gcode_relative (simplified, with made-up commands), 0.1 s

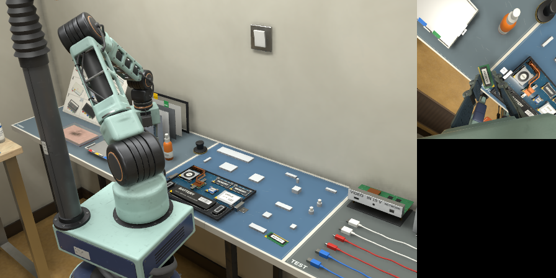R 425 303 882, 1 1 -100, 75 -66 0, 29. Base. Camera -665 -659 1655, 75 49 -45, 52 -85 -6

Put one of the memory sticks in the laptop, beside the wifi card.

G91 G1 X4.5 Y-16.9 Z-0.3 A0.0 B0.3 C-9.9 S23.0
